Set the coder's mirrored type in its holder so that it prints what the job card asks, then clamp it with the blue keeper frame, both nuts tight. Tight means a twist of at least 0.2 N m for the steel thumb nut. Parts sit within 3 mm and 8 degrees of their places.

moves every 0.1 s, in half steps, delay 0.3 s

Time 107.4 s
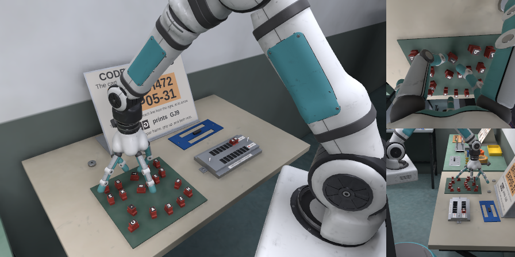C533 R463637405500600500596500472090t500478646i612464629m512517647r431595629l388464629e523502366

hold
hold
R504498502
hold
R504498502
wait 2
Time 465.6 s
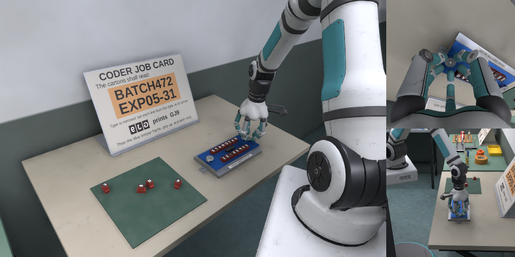C533 R561636457500600500412500453031t500476647i522493646m514519646r486519647l477493647e566498388

R499506497500406500500
R501504498502442501500
hold
R501498498500498500500
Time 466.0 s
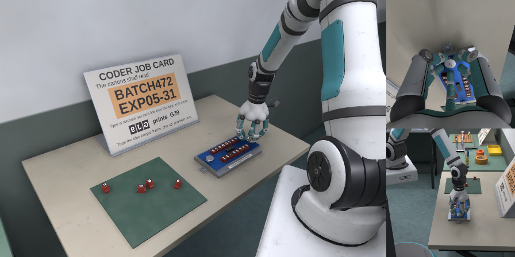C533 R561637457500600500469500405031t500476647i522493646m514519646r486519647l477493647e566499389

hold
hold
Rt500502500i499500500m499499500r502498500l503501500
R501500498t500505500i496501501m497497501r503496500l506502500
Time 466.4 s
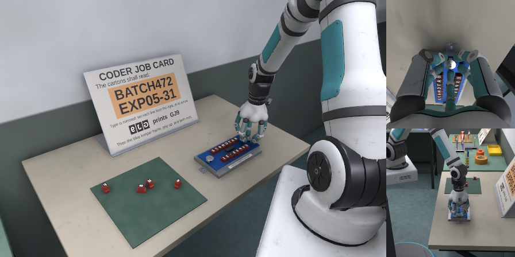C533 R561638457500600500485500401031t500476647i522493646m514519646r486519647l477493647e566499389

Rt500505500r503495500
R501500498500508500500t500505500i495502500m497496500r503495500l506502500
R499500497500544500500t500500499i494502499m496495499r501499499l501500499
R501502498500582500500t500503499i497501499m498497499r502497499l505501498
R501502498500600500500t500514493i482506489m488485489r511484489l520506488
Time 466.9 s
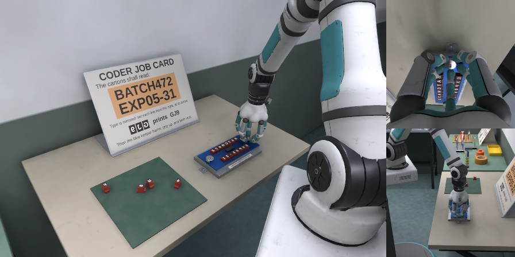C533 R561638457500600500484500401024t500480647i519494647m512517647r488516647l481494648e566499389

R501502498500604500500t500524485i469511477m481474477r519472477l534510476
R501502498500604500500t500529480i463513468m476468468r523467468l540511467
R501504498500604500500i465512471m477470470r521468470l539509469
R501508498500604500500t500521485m480472472r520472472l535509471
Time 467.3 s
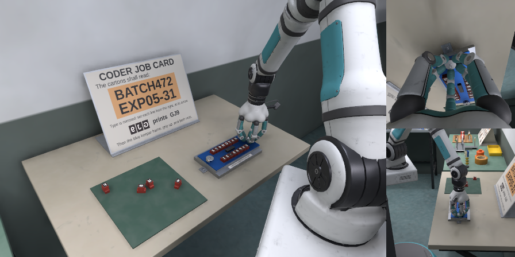C533 R561638457500600500432500427020t500482647i517494647m511515647r490515647l482496647e566499389

R501508498500606500500t500522484i467512471r520472471l535509470
R501510498498606499500
R501510498498604499500
R501510498500604500500
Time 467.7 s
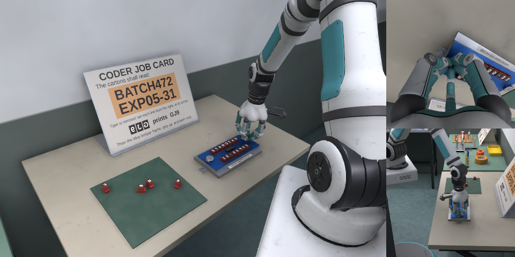C533 R561638457500600501400500505012t500488644i514495645m509512645r492512645l486497645e566499389

R502510496500604500500
R501510498499604502500
R501512498499604502500
R501512498500606500500
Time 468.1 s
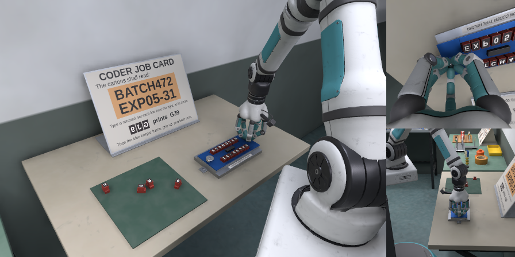C533 R560638457500600501426500567012t500488644i514494645m509512645r492512645l486497645e566499389

R501512498498606499500
R501512498499604502500
R502514496499604502500
R502514496500578500500
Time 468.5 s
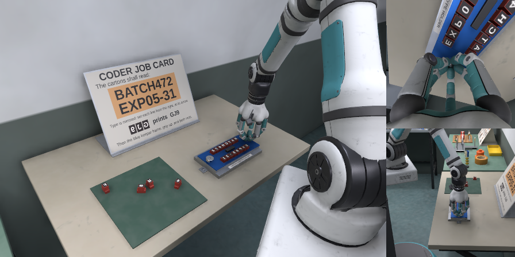C533 R561638457500600501494499600012t500487644i514494645m509512645r492512645l485497645e566499389

R501514498500536500500
hold
R499514497498502499500
hold
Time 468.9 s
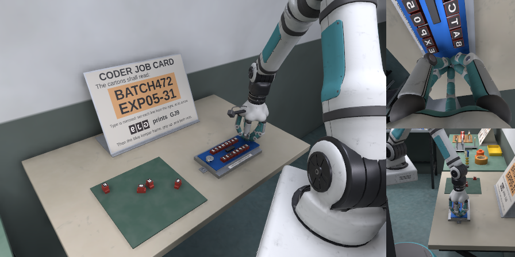C533 R561638457500600500553500584012t500487644i514494646m510512645r493512645l486497645e566499389

hold
R499514497500528500500
R499514497500570500500
R499514497498580499500
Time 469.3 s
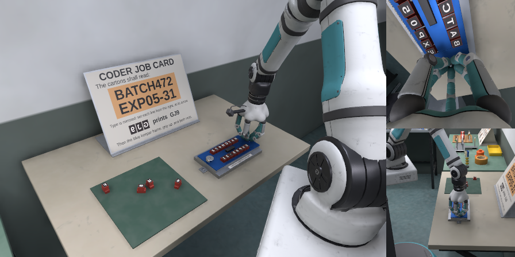C533 R561638457500600500555500584012t500487644i515494646m510512645r493513645l486497645e566499389

R498514499498548499500
R500514500498518499500
hold
hold
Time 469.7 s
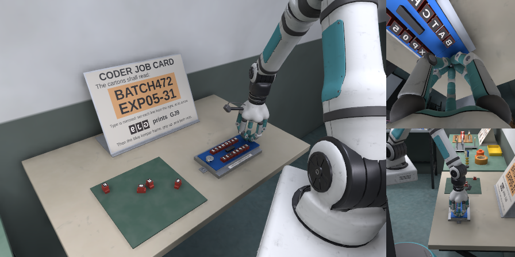C533 R561638457500600501584500555013t500487644i515493646m511511645r494513645l486498645e566499389

R498514499498544499500
R498514499498586499500
R500514500498574499500
R500514500498536499500
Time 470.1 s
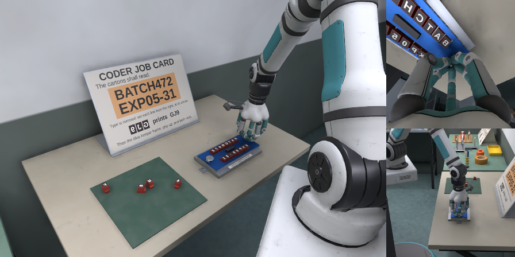C533 R561638457499600501587500549013t500487644i515492646m512511645r494514645l486499645e566499389

Ri467517470m473475471l535502471
hold
Rt500522484i466515471m475474471r516469472l535504471
R499508502t500518487i471514476m478478477r514474477l530503477
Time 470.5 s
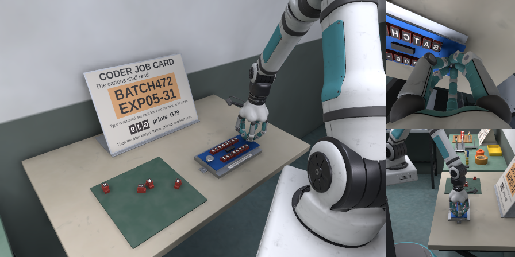C533 R561638457499600501599501511015t500487644i513489645m515508645r498516645l486503645e566499389

R499502502t500505496i486508490m488490490r505487491l513500491
R499498502t500493502i503503499m499504500r494502500l495495500
R500494500t500489503i508501501m502509502r491506502l491494502
R500492500t500488504i510502502m502511502r490507503l490492502
Rt500494502i508502502m499510502r491503502l494492502
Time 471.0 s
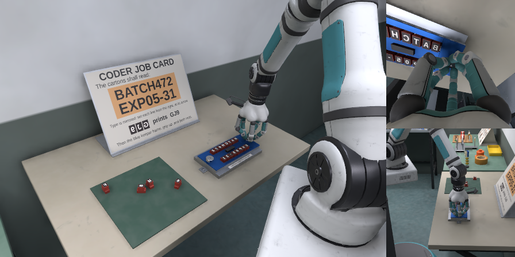C533 R561638457499600501599501510015t500487643i513488645m515508645r498516644l485503645e566499389

Ri503502501m498505501r495500501l498495501
Rt500501500m498501500r498498500l501498500
Rr500499500
R496488494500486500500
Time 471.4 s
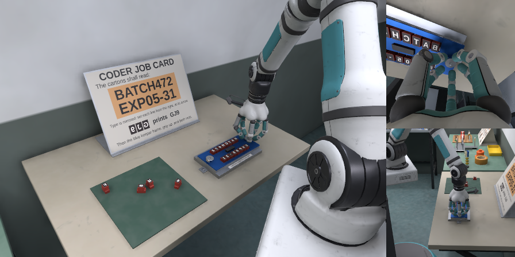C533 R561637457500600500600500510032t500476647i522492646m515519647r487520647l477494646e566499389

R491472491500468500500
R485474486500444500500
R479488479500420500500
R477498475500408500500
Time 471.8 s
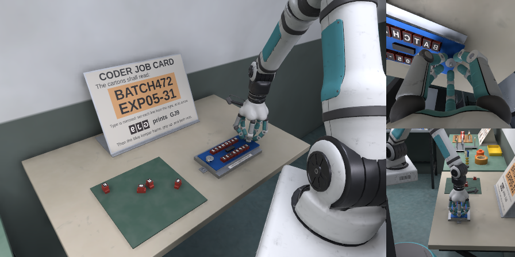C533 R560635457500600500599500517031t500477647i522492647m514519647r486519647l477493646e566497387

R474500476500406500500
R476500477500406500500
R476500477500406500500
R476500477500406500500
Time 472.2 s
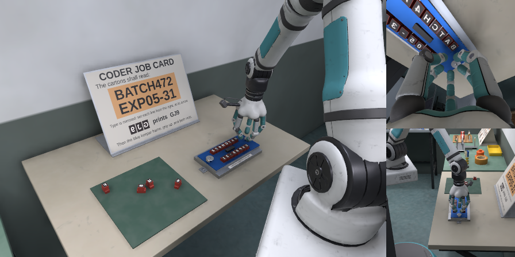C533 R555633452500600500566500575031t500477647i522492647m514519647r486519647l478493646e564495383

R476500477500406500500
R475498479500406500500
R476498477500406500500
R474500476500406500500
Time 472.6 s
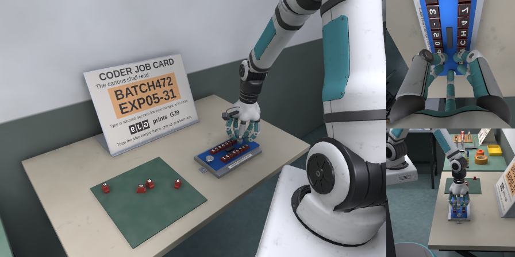C533 R550633448500600500510500600031t500477647i522492647m514519647r486519647l478493646e562494381

R474500476500406500500
R476500477500406500500
R476500477500406500500
R476500477498406499500
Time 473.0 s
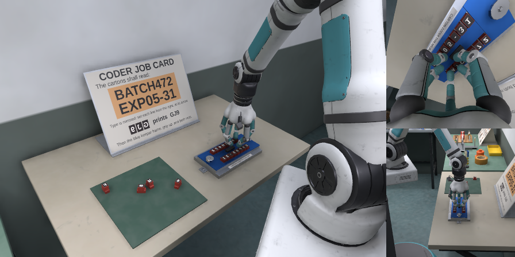C533 R544633443500600500443500582031t500477647i522492647m514519647r486519647l478493646e560493378

R476500477498406499500
R476498477500406500500
R476498477499406502500
R476500477499406502500
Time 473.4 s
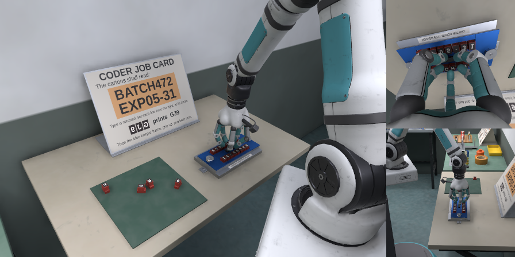C533 R539633438500600500403500525031t500477647i522492647m514519647r486519647l478493646e558492376

R476500477500406500500
R476498477500406500500
R475498479500406500500
R478500478500406500500
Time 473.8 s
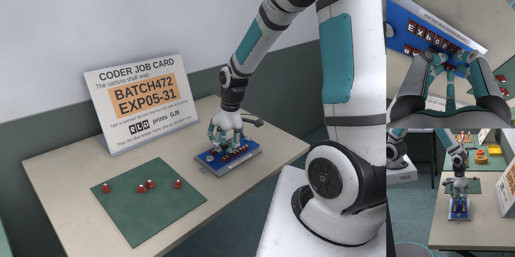C533 R533634433500600500410500456031t500477647i522492647m514519647r486519647l478493646e556491374

R478500478499406502500
R478500478499410502500
R478500480500416500500
R482500482500430500500
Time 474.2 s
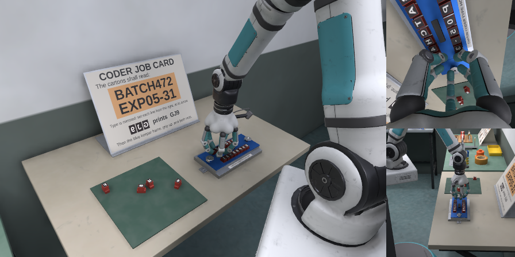C533 R527633428500600500468500405031t500477647i522492647m514519647r486519647l478493646e554491372

R487498487500446500500
R493498492499468502500
R499498497499488502500
R503500499
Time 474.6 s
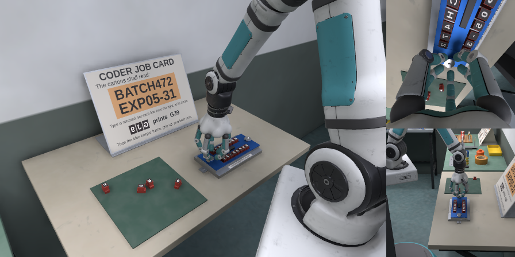C533 R523634425501600500516500401031t500477647i522492647m514519647r486519647l478493646e552490370

hold
hold
hold
hold
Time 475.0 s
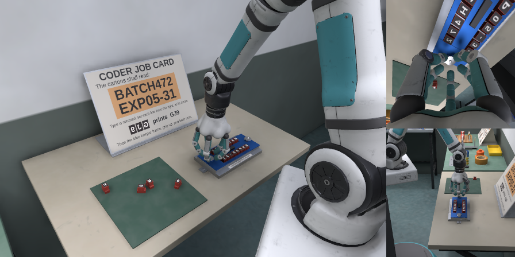C533 R523634424500600500526500403031t500477647i522492647m514519647r486519647l478493646e552490370

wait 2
R502506501
R502514501
R503516499
R503512499
R503506499
hold
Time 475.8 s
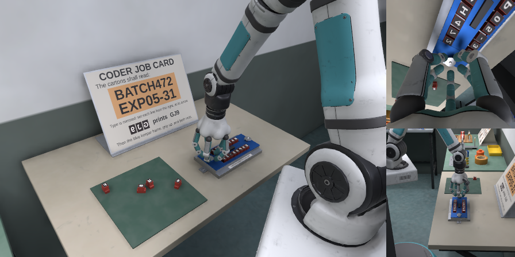C533 R523636425500600499526499403031t500477647i522492647m514519647r486519647l478493646e551491372

hold
Rt500502500i498501500m499498500r501499500l501500500
Rt500506500i495502500m497496500r503496500l505501500
Rm497496500
Rt500506500i495502500m497496500r503496500l505502500
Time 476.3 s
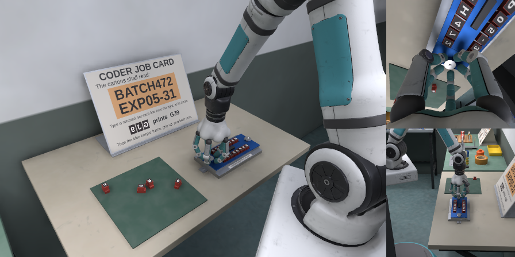C533 R523637425500600500526500403031t500477647i522492647m514519647r486519647l478493646e551492373

R501500498t500500499i495502500m497496500l500500499
R501500498t500507496i492503496m495493496r505493496l508503496
Rt500518489i478507485m486481485r514481485l523507485
Rt500528482i466511472m480472473r521471473l535511474
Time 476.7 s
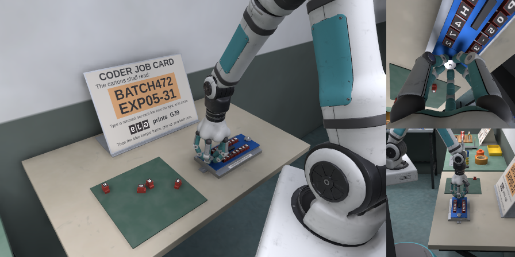C533 R523637425500600500526500403023t500481648i518494647m511516647r488516647l480494647e551492373

Rt500528481i465512470m479471471r521470471l536511472
Rt500521485i470511474m482475475r519474475l531510475
R501504498500508500500t500522484i469511473m481474474r519473474l532510474
R501504498500544500500t500523484i468511472m481473473r520472473l533510473
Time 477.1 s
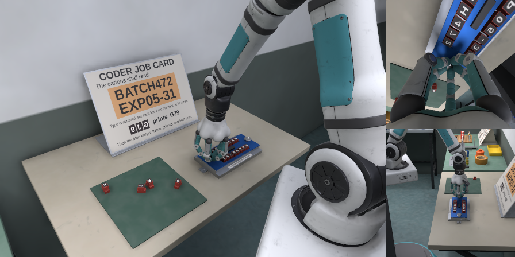C533 R523637425500600500526500403012t500487644i513495645m508511645r491512645l485495645e551491372

R501504498500582500500t500523483m481473472r520472472l533510472
R500504500500600500500
R500504500500604500500
R502504501500606500500
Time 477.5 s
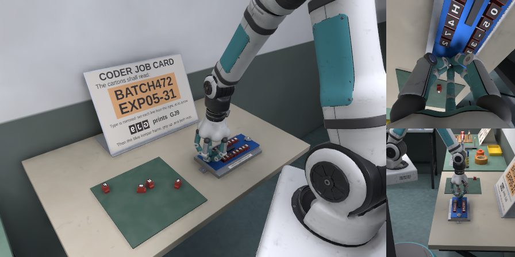C533 R523637424500600500495500400012t500487644i513495645m508511645r491512645l485495645e551491372

R502504501500606500500
R502504501500606500500
R502504501500606500500
R502504501500604500500
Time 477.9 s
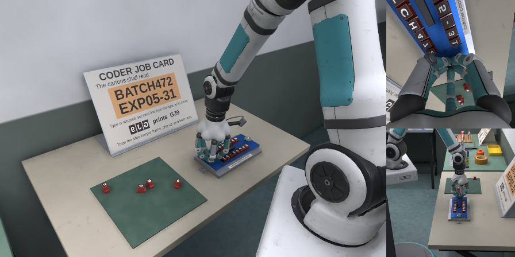C533 R523637424500600500427500432012t500487644i513495645m508512645r491512645l485495645e551491372

R502504501500604500500
R503504499500606500500
R504504500500606500500
R504504500500606500500
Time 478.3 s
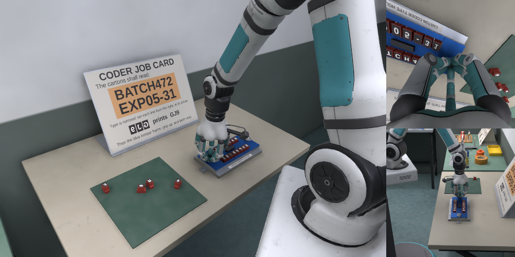C533 R522637424500600500400500502012t500487644i513495645m508512645r491512645l484495645e551491372

R504504500500606500500
R504504500500604500500
R504504500500604500500
R504504500500606500500
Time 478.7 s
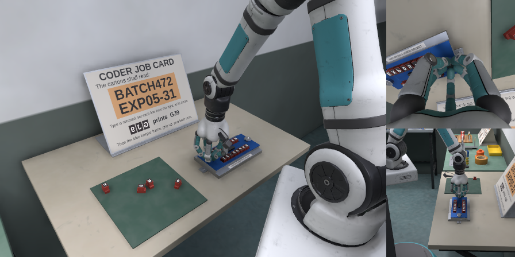C533 R522637425500600500438500578012t500487644i514495645m508512645r491513645l484495645e551491372

R504504500500606500500
R505504498500606500500
R504504497500606500500
R504504497500606500500
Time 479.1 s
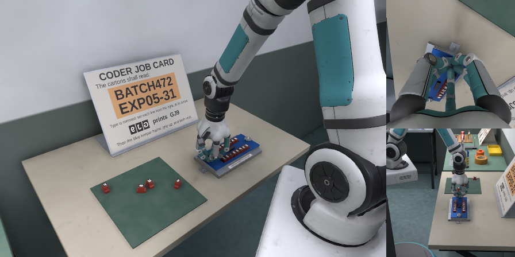C533 R522637425500600500501500600012t500487644i514495645m508512645r491512645l484495645e551491372

R504504497500604500500
R504504497500604500500
R504504497500606500500
R504504497500606500500
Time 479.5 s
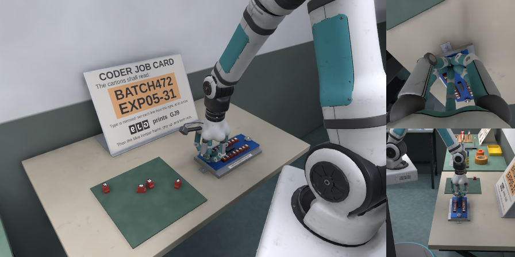C533 R523637425500600501570500571012t500487644i514495645m508512645r491512645l484495645e551491372

R504504497499606502500
R504504497499606502500
R502504496500604500500
R501504498498604499500
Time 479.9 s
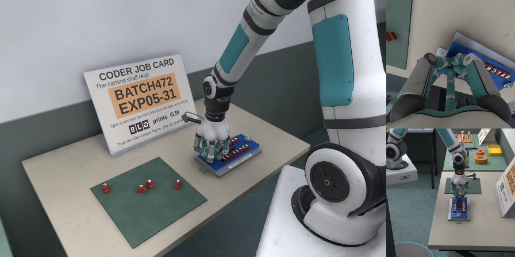C533 R523637425500600500600500501012t500487644i514495645m508512645r491512645l484495645e551491372

R501504498500596500500
R501504498500558500500
R501504498500520500500
hold
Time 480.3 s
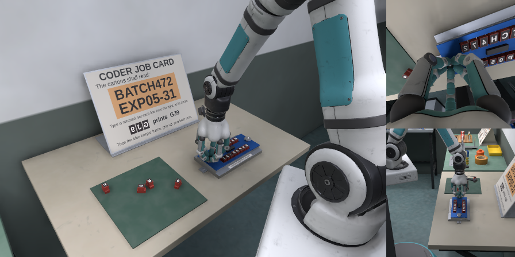C533 R523637425500600500574500433012t500487644i514495645m508512645r491512645l484495645e551491372

hold
R501500498t500523484i468511472m481473473r519473473l533510473
R501496498t500515490i477508482m486481483r514480483l524507483
R501490498t500500499i495502496m497496496r503495496l507502496
R501486498500494500500t500491502i508498501m505506501r495506501l494498501
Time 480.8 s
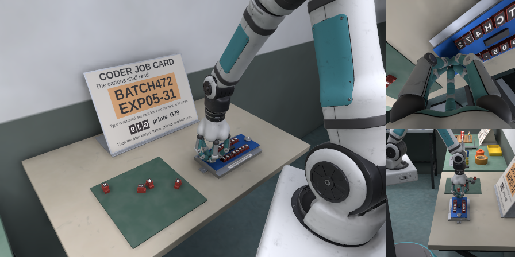C533 R523637425500600500568500427012t500487644i514495645m508512645r491512645l484495645e551491372

R501484498500458500500t500489503i509498502m506508502r494507502l493498502
R501490498500418500500i510498502m506509503r494508503l491497502
R503500499500400500500t500496501i505499502m503504502r497504502l496499502
R502500501500398500500i501500500l499500500
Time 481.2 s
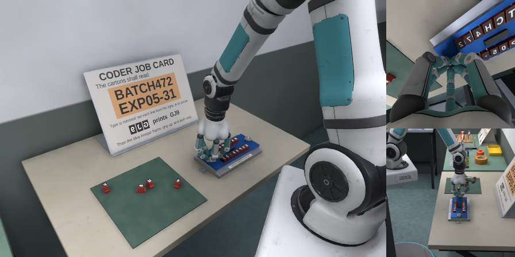C533 R523635425500600500577500436023t500480646i518494645m511515645r489515645l481494645e552491371

R502498501500396500500
R500498500500396500500
R501500498500396500500t500501500
R503500499500396500500
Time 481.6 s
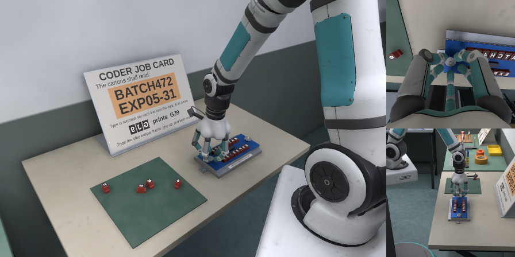C533 R523635425500600500600500507032t500476647i523493647m514519647r486519647l478493646e552491371

R503500499498396499500
R503498499498398499500
R500498500500398500500
R500498500500396500500
